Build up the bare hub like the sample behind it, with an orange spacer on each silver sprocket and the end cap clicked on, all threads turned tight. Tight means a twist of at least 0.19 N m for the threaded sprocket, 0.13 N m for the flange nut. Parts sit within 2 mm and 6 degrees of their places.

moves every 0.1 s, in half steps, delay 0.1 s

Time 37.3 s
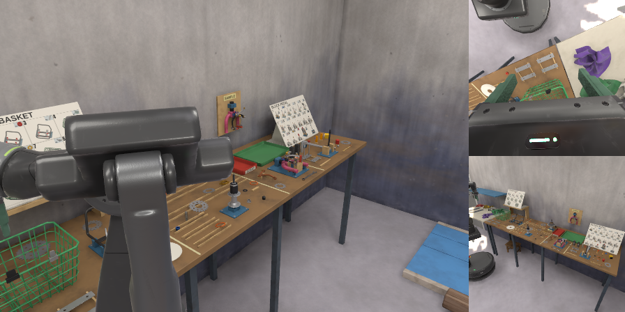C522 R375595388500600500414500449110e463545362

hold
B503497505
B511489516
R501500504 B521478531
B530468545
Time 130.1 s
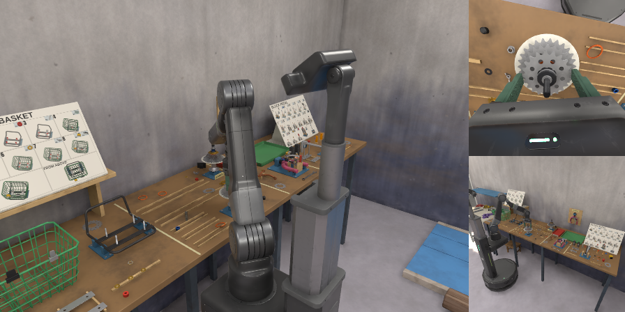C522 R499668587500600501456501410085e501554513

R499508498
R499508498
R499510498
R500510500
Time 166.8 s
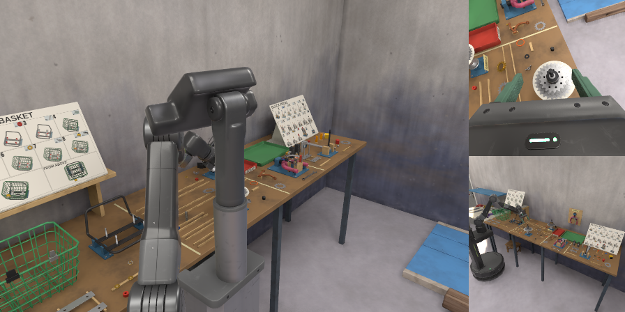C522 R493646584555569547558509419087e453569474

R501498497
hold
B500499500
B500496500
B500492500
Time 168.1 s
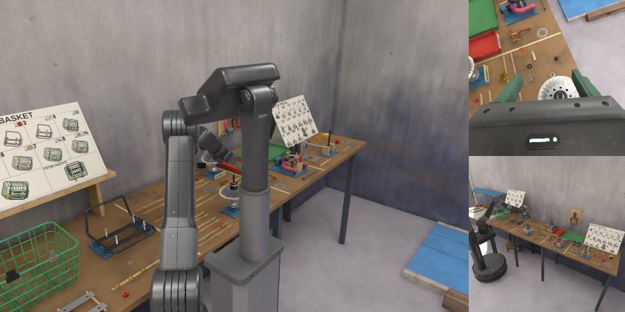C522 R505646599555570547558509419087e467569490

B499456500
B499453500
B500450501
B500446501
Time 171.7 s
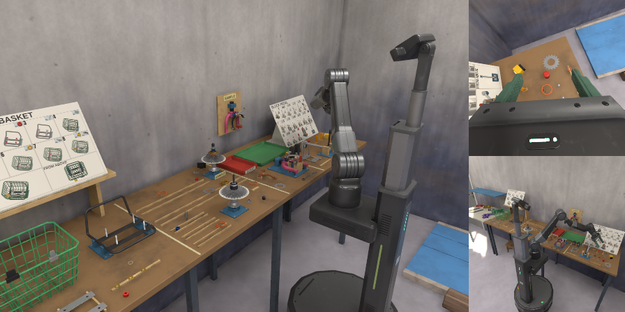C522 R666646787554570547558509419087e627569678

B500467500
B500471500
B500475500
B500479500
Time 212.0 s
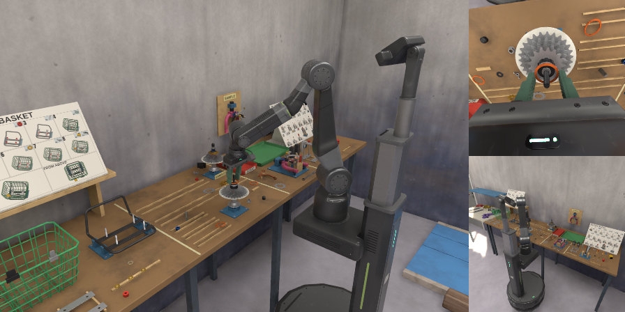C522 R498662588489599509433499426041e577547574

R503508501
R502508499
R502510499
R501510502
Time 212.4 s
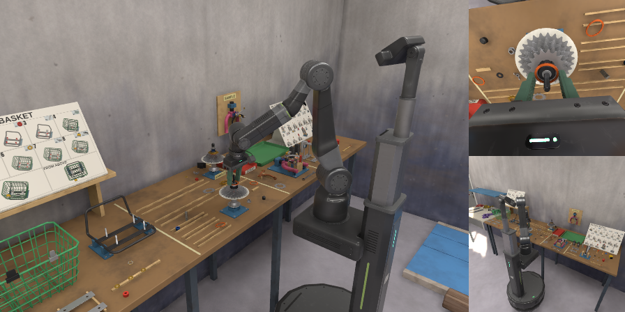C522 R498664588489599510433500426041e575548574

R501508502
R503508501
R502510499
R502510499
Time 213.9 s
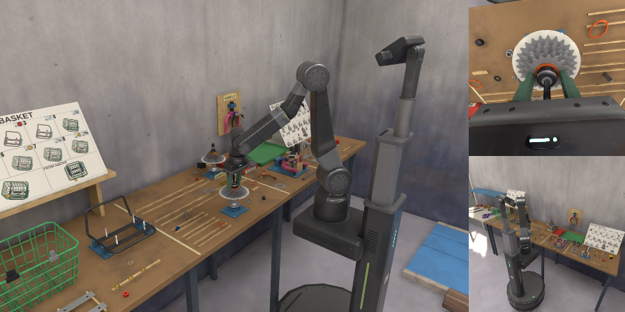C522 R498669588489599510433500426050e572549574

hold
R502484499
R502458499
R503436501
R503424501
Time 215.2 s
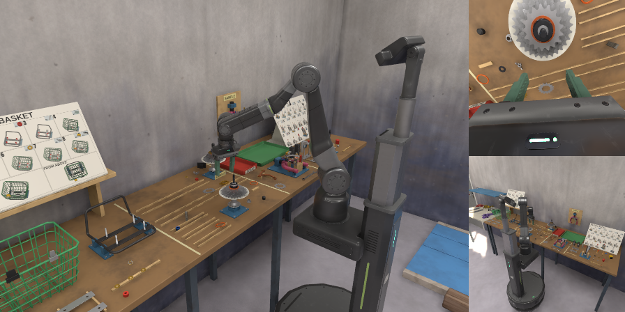C522 R485662606497600498415496447074e557554584

R448564580479550482500
R451566577482546481500
R456564567485540482500
R465558555488530485500
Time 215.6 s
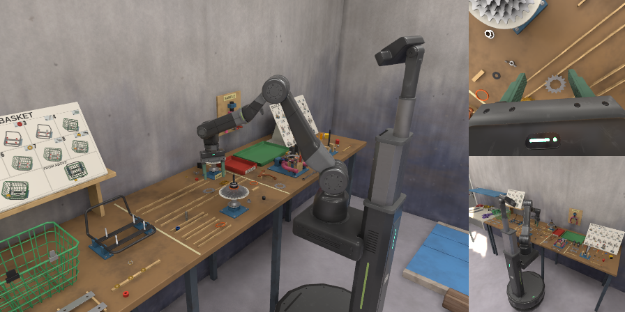C522 R473677623508598481402505481074e535571598

R476552540492520490500
R485546524496512495500
R493532511499506498500
R499514504
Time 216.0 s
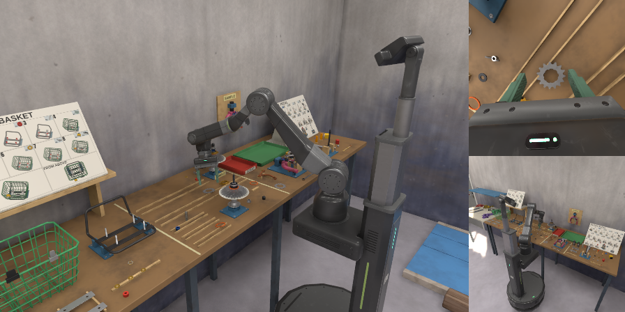C522 R468688631512596474401511495074e526581605

hold
hold
hold
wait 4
R502512499500502500500
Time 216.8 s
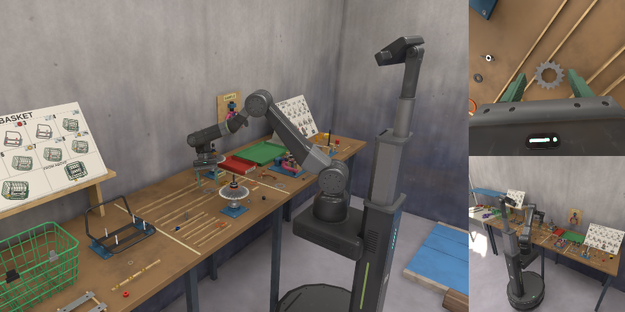C522 R468689631512596475401511495074e526581605

R500528500502502499500
R500532500
R502524499
R506518498
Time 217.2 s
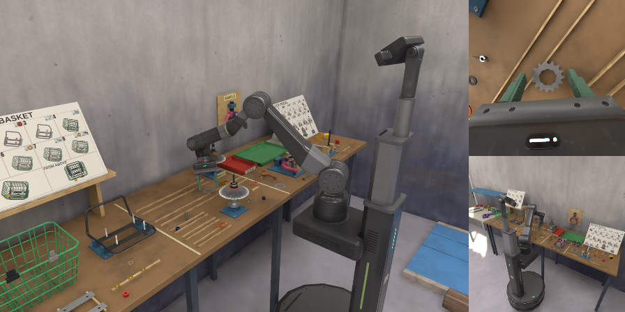C522 R467695631512596475401512496074e524584606

R504510499
R502504499
hold
R502502499500500500482
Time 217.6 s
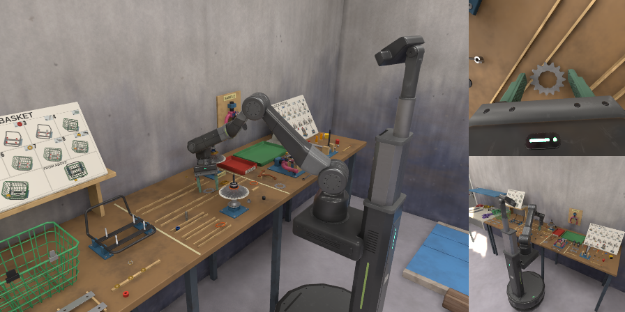C522 R468697631512596475401511496074e524584606

hold
hold
hold
hold
hold
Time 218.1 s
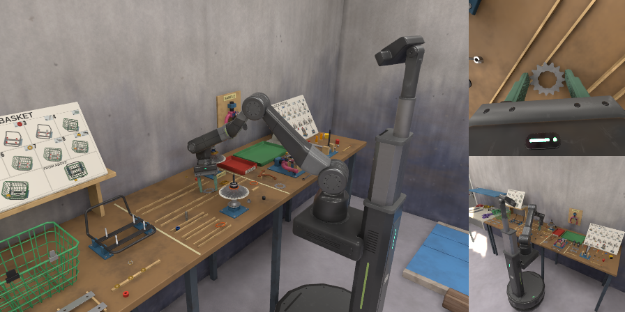C522 R468697631512596475401512496062e524584606

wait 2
R502494499500500500490
R502484499
R504466499500498500500
R508452493501494502500
R515438484501488504500
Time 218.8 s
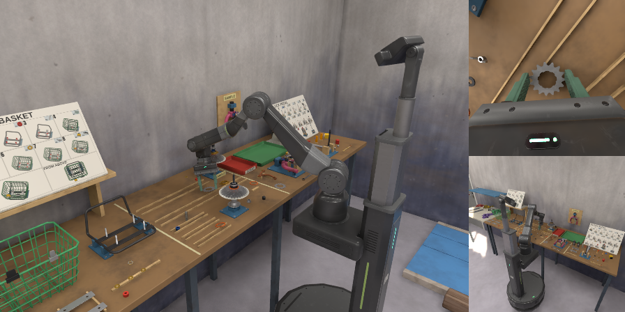C522 R468692631512596476401512495062e526581604

R522426473502482506500
R533416456502474506500
R545412441503466508500
R554414432503460508500
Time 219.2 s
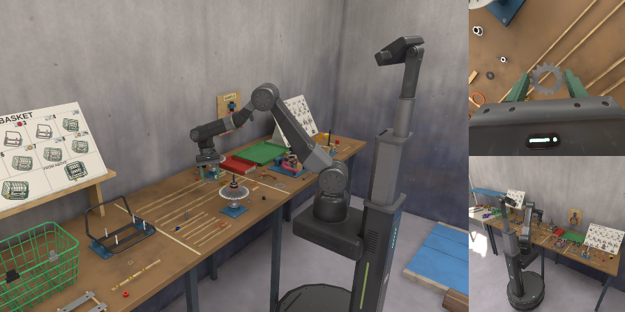C522 R474676623512597479403507479062e538567596

R557420427503458508500
R558426420503458508500
R561434416503458508500
R560444419502464506500
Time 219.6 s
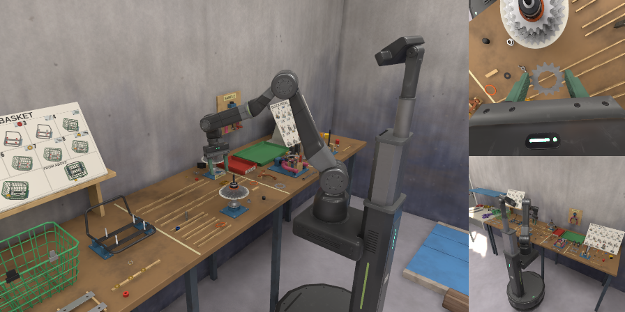C522 R486659606511598486414502449062e558554584

R557454422501470504500
R550466431501476502500
R541478443501484502500
R528498460498492501500
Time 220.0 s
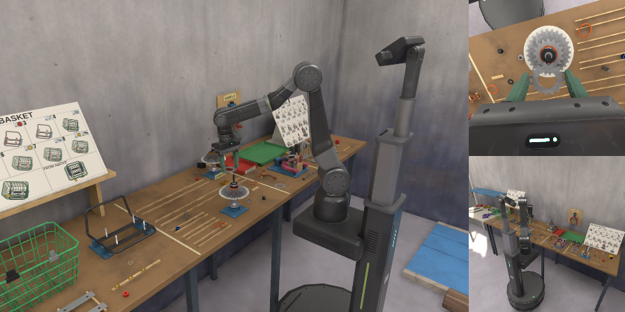C522 R497650590510599490427501432062e572548578

R517516477498496501500
R507534491
R503544497
R500548500
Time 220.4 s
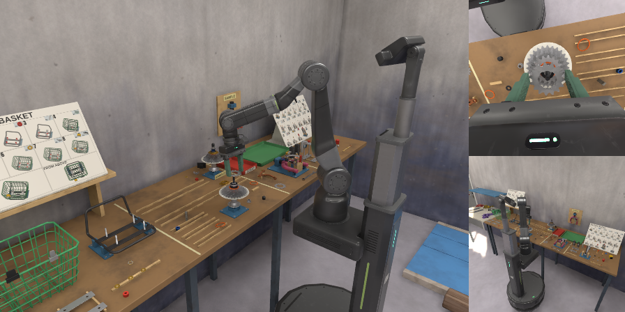C522 R501655586510599489429500430062e571549577

R501542502
R501524502
hold
hold
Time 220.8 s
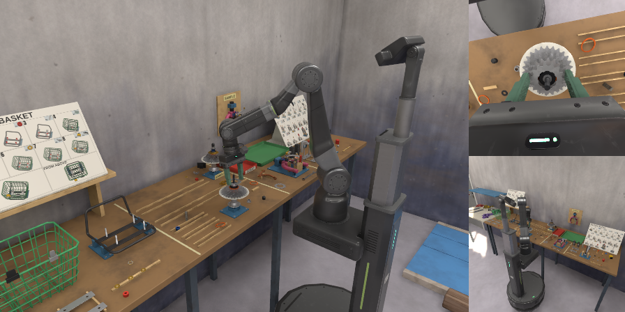C522 R500662586510599489429500430062e568550577

hold
R503502501
R503506501
R503508501
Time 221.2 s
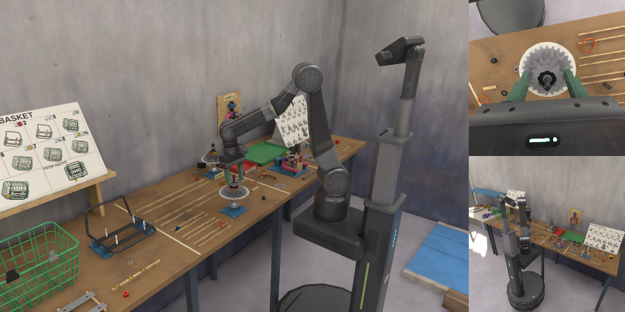C522 R500663586510599489429500430062e568550577

R503508501
R500510500
R500510500
R503510501
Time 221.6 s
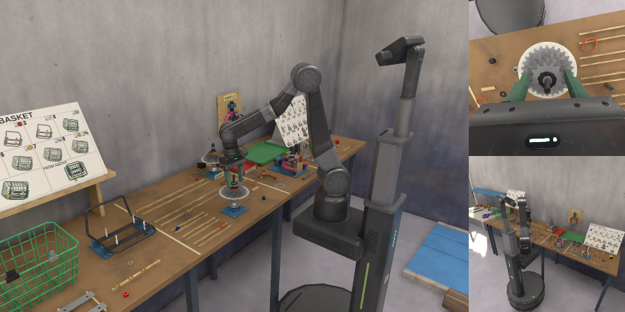C522 R500665586510599489429500430062e566550577

R503510501
R502510499
R502508499
R503506501
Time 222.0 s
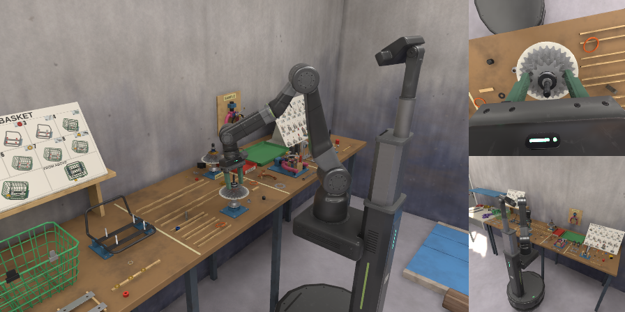C522 R500668586510599489429500430062e565551577

hold
hold
hold
R502500499500500500510
R502500499500500500509
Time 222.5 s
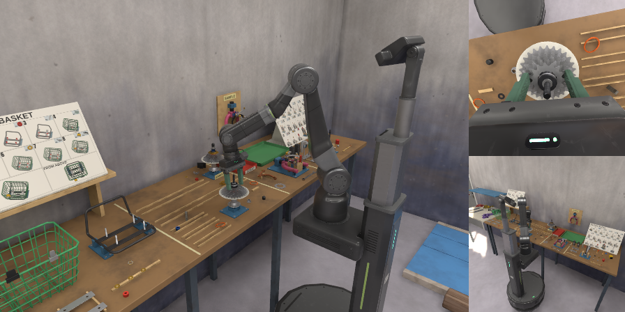C522 R500668586510599489429500430062e564551577

hold
R503498501
hold
hold
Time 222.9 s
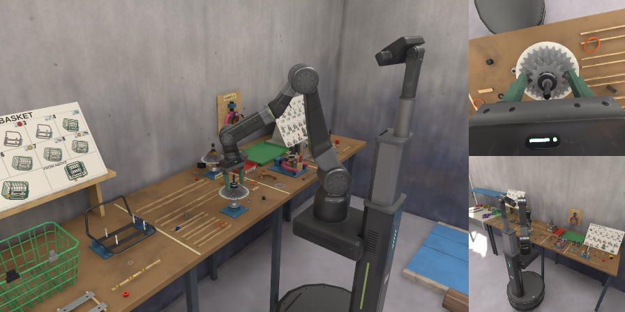C522 R500668586510599489429500430071e564551577

R502484499
R502460499
R503438501
R503424501
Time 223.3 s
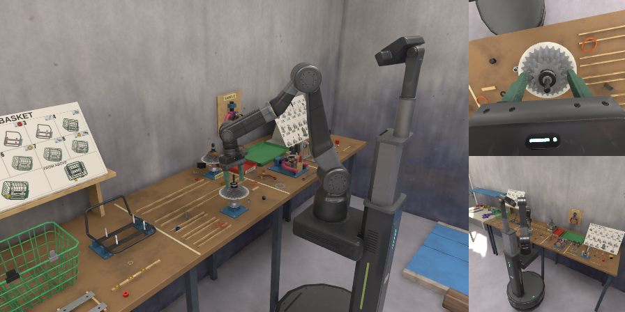C522 R500660586510599489429500430071e569549577

R497434492
R491460480502500499500
R478492457504504501481
R464518430509510501500
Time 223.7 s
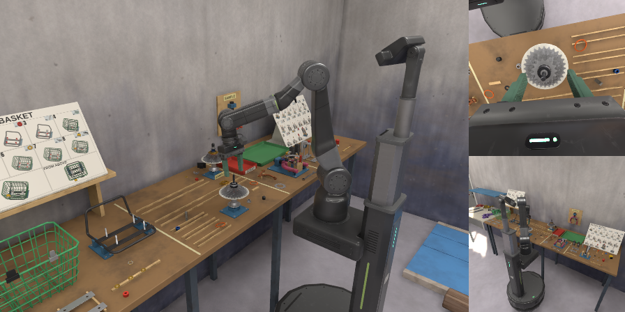C522 R498651581510599491428501431071e572548575

R454542414511516500500
R453564415513518502500
R458582430514518503500
R467594448514518503500
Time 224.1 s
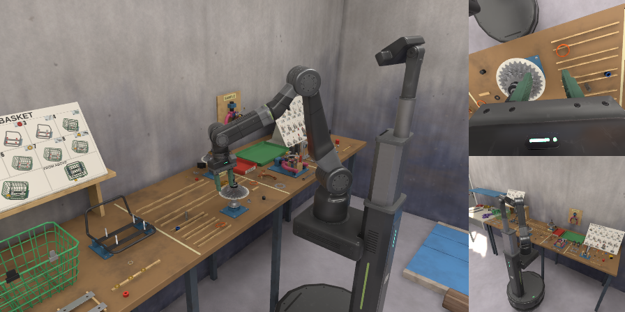C522 R488664563509600500420507441052e559554566

R478596468512518504500
R486590484510514503500
R494574494505508502500
R500560500503506503500
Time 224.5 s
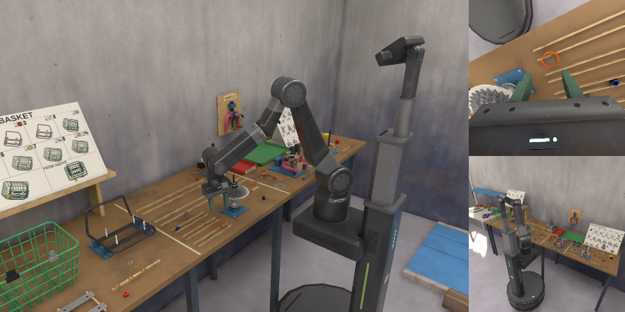C522 R484684558508599507414510450052e546562559

R503540501
hold
hold
hold
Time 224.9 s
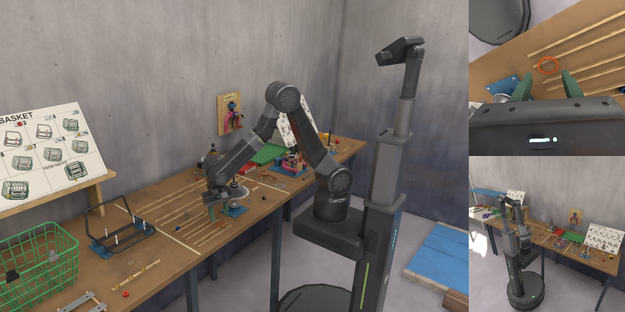C522 R484689558507599508413510452052e544564558

hold
R499514503501498502500
R498530505
R499532503502498499500
R502526499
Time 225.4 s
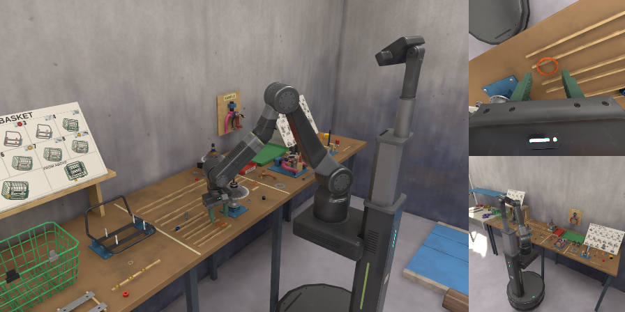C522 R483693559506599508413509451052e541566557

R504518499
R504512501
hold
R502500499
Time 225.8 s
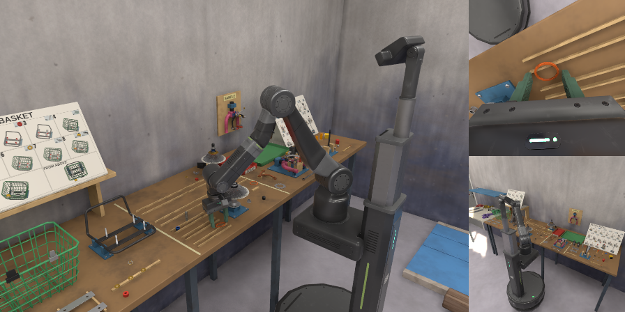C522 R484697559506599509414510450052e539567556

R502500499501500502479
hold
hold
hold
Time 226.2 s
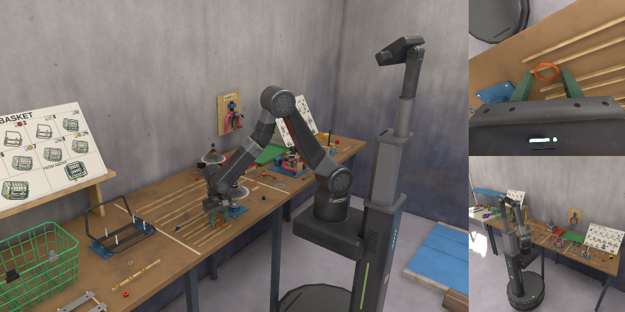C522 R484697559506599509414510450052e539567556

R499500498
hold
R500500500498500501500
hold
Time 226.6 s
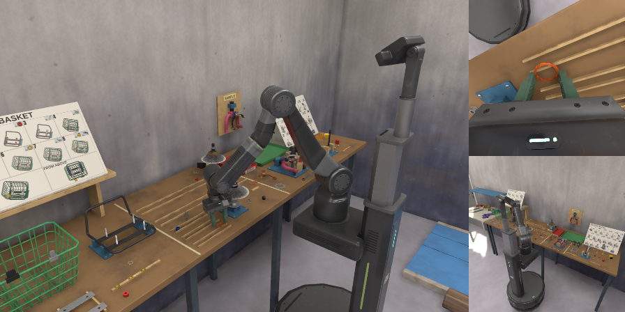C522 R484697558506599509414510450041e539567556

hold
R503494501
R503486501
R503468501
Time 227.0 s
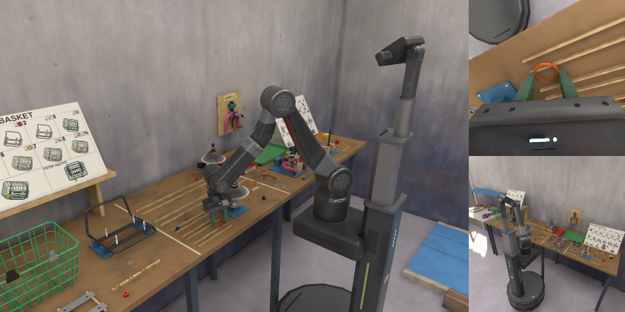C522 R484696558506599509414510450041e540567556

R501452504501500502500
R505434507501498504500
R506418511505496507500
R510402522508492512500
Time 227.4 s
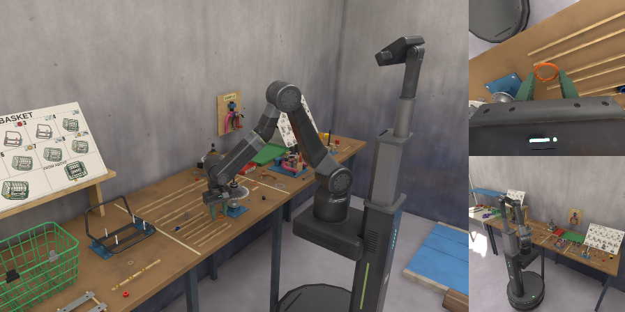C522 R484685559504599509414508449041e549560559

R517394534511490513500
R526394550512488515500
R532402565512488517500
R535420574512490517500
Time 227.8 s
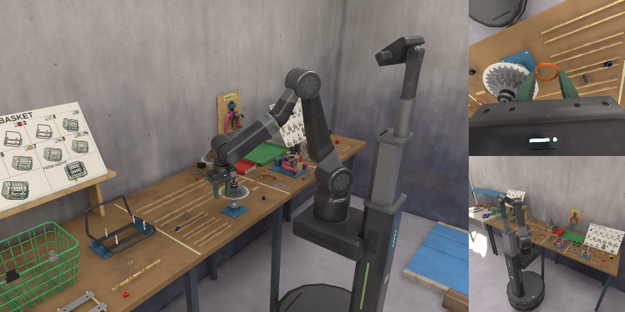C522 R488662568492598517418503443041e570550567

R536438576511492513500
R534456571510494509500
R530474561508496506500
R522498543505496502500
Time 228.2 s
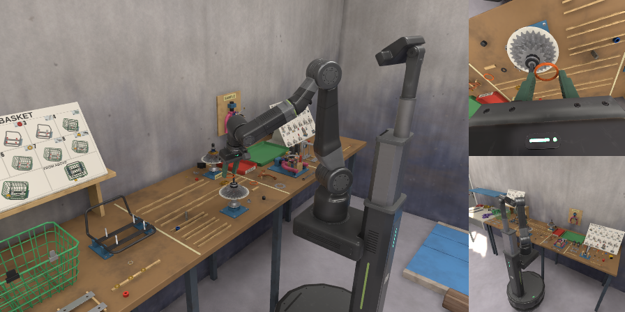C522 R495650584482596523421500438041e585546573

R513516525
R507534513
R503546503
R500548500
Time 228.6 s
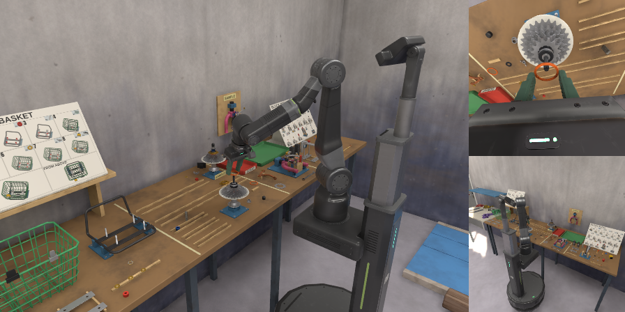C522 R498655589481595524422500437041e583546573

R500542500
R503524501
hold
hold
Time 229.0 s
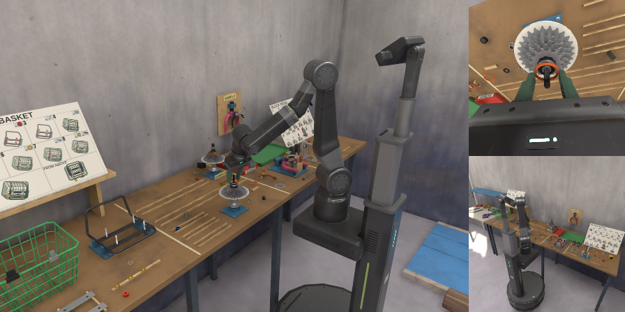C522 R498662589481595525422501437041e579547573

R500498500
hold
hold
R501500502
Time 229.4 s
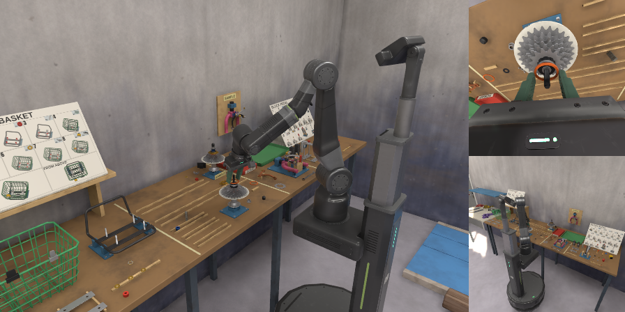C522 R498662589481595524422500437041e579547573

hold
R501500502
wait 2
R500502500
R500506500
R502508499501500502500
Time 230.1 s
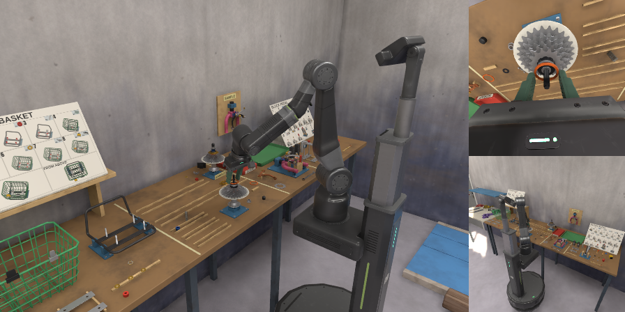C522 R497663589481595524422500437041e578547573

R503508501
R503508501
R503510501
R502510499
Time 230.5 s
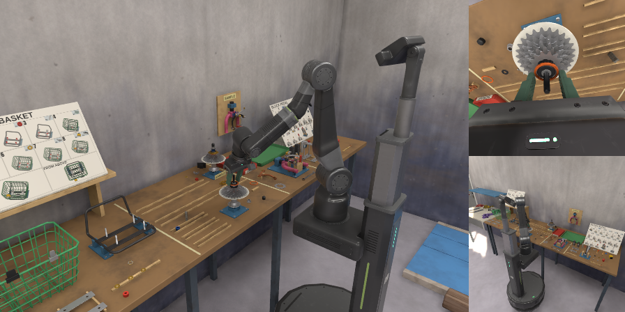C522 R498665589480595525422500437041e577547572

R500508500
R501508502
R501508502
R500506500
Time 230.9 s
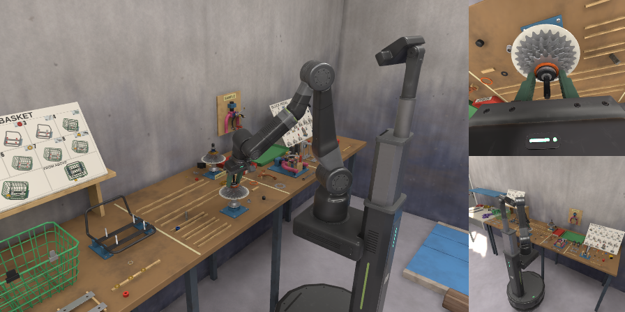C522 R498667589480595525422500437041e575548572

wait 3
R502500499500500500510
R502500499500500500509
hold
hold
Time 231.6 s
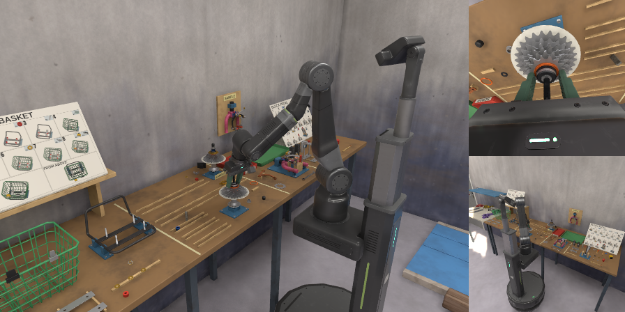C522 R498667589480595525422500437042e575548572

hold
R501500502
R501484502
R501456502
R503432501
